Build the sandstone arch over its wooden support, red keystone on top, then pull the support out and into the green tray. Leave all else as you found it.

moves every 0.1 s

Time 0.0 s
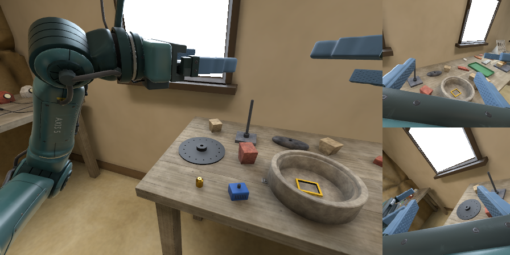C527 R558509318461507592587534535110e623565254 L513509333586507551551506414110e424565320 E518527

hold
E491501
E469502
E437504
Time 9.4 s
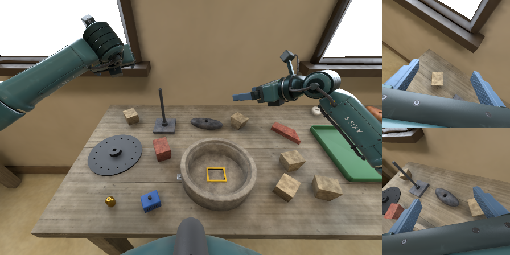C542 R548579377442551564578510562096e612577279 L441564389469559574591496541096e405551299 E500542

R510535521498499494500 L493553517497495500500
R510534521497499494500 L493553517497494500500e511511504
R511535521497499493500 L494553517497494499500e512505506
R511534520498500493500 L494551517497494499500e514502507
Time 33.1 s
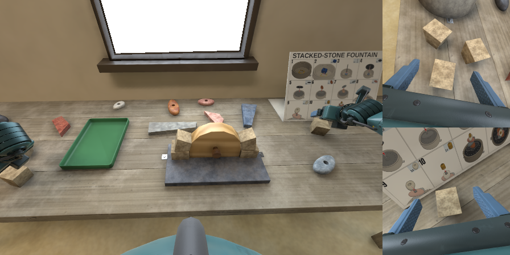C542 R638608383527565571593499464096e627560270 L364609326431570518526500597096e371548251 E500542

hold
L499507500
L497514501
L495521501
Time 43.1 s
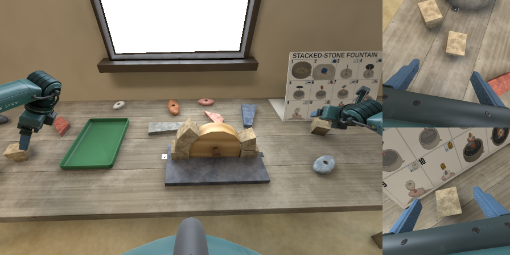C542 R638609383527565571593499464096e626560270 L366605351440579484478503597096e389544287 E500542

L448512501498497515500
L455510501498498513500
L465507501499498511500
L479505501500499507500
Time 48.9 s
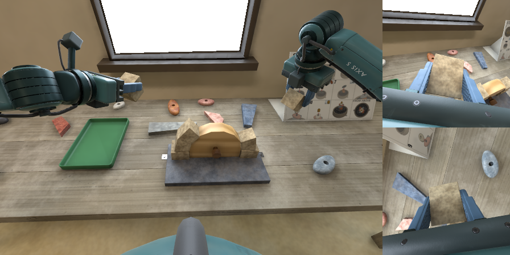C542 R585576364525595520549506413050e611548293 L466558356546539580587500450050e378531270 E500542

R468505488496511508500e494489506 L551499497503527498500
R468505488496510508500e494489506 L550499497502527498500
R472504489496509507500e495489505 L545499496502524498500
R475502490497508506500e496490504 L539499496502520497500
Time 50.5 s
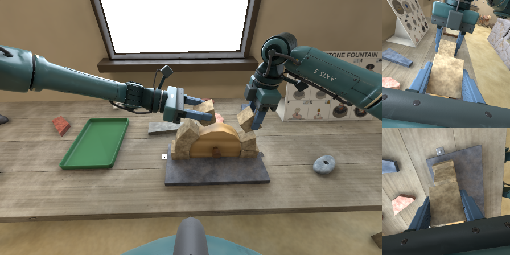C542 R550588351495600500503500400050e604546298 L518577350597526502502500400050e420520305 E500542

hold
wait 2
L499499501
hold
hold
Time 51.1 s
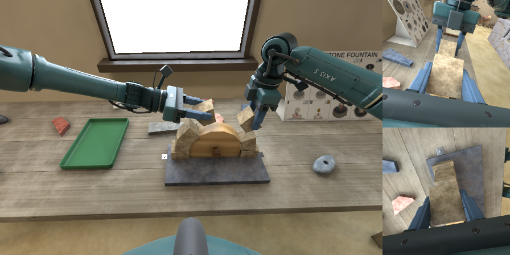C542 R550588351495600500503500400050e604546298 L517577351596526502502500400050e420520304 E500542

R500500499 L500500499
R499504499 L499504499
R498509499500500499500 L498508499
R497514499 L496513499
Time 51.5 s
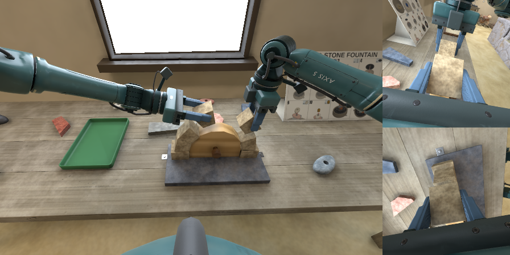C542 R550590351496600500503500400050e604547298 L517579350596526502502500400050e420521305 E500542

R496516499501499499500 L495516499
R497514499501499499500 L496515499
R497511499 L497512499500500499500
R498508500 L498508499
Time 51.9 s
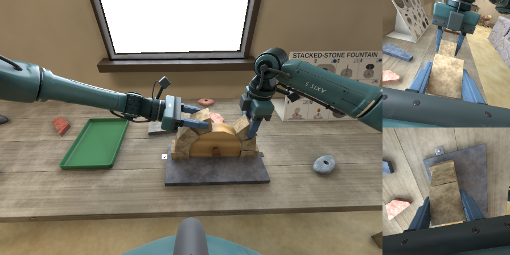C542 R549596351498600500503500400050e604550298 L515585350597526502502500400050e419526306 E500542

R499506500 L498506499
R499503500 L499503500
R499502499 L499503500
R500502500500500499500
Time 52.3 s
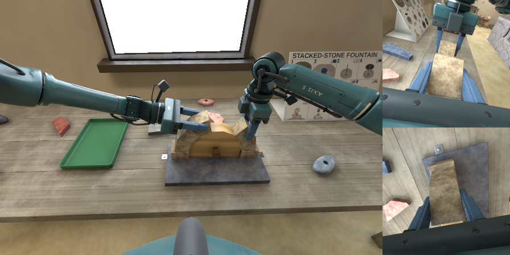C542 R548598351497600501503501400050e603551298 L515587350597525502502500400050e419527306 E500542

hold
hold
R500499500500500500500 L500500500500500500500
hold
hold
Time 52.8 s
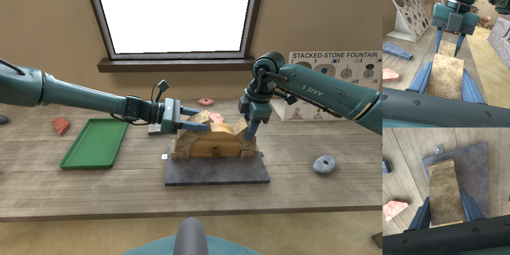C542 R548598351497600500504500400050e603550298 L515587350597525502502500400050e419527306 E500542

hold
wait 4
R500500500500500500510 L500500500500500500510
hold
hold
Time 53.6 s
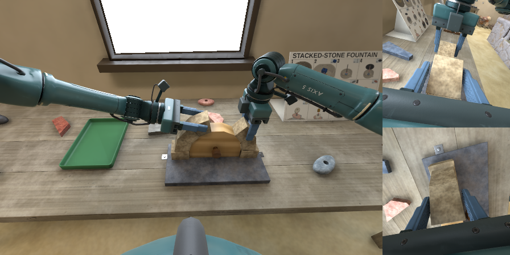C542 R548598351497600500504500400060e603550298 L515587350597525502502499400060e419527306 E500542

hold
R501499500500500500524 L498499500500500500524
R502493500 L493496499500500501500
R504485500 L486491499
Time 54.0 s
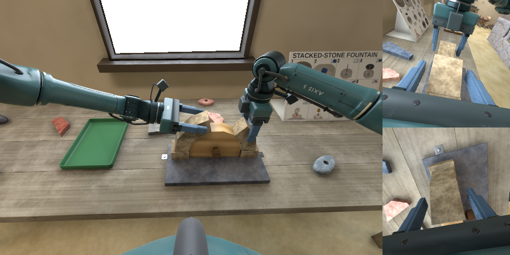C542 R548597351497600500504500400078e603550298 L514586350597525502502499400078e418526305 E500542

R506476499 L480485499
R508471499 L476481499
R507473500500500499500 L479482499
R505481500 L485487500
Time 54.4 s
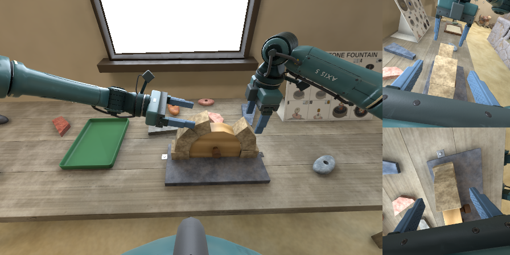C542 R552586351498600500504501400084e605545298 L505579350597526502503500400084e412520301 E500542

R502491500 L493494500
hold
hold
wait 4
L500501500
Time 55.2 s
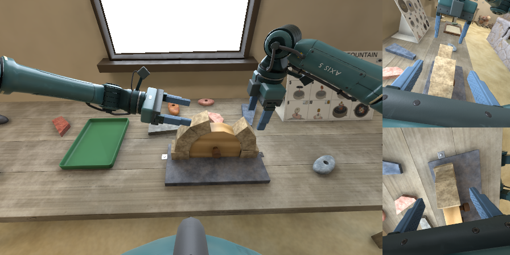C542 R552584351498600500504500400084e605544298 L503577350597526502502499400084e411519300 E500542

hold
hold
hold
L501499501500499500500
L501497505501498499500
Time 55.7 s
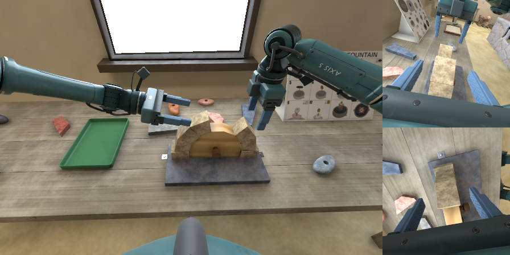C542 R552584351498600500504500400084e605544298 L503578350597526503503499400084e411519300 E500542

L501494512503495498500
L500491520505491498500
L498486527506488497500e490509497
L495481534508485496500e488511496
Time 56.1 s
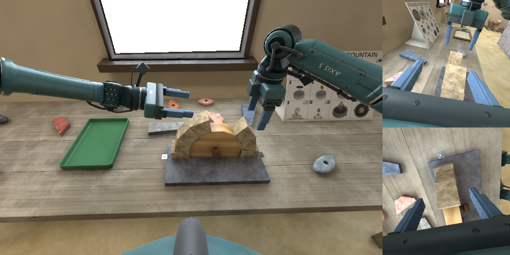C542 R552584351498600500504500400084e605544298 L503574357596522515514506401084e409521300 E500542

L489478542508481496500e486514495
L482476546507478497500e485514494
L472473550507475498500e483515492
L461473551505473499500e482517491
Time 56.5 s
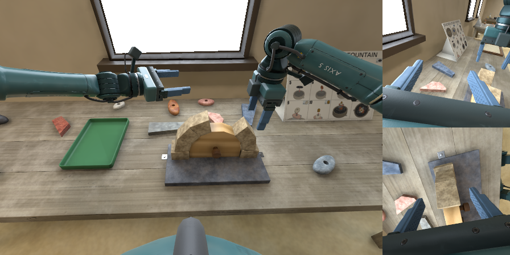C542 R552584351498600500504500400084e605544298 L496564377587515546544515412084e403527298 E500542

R500500500 L448476550502471500500
L438479545499471502500
L429483537495472503500
L422487528492473503500e480518484
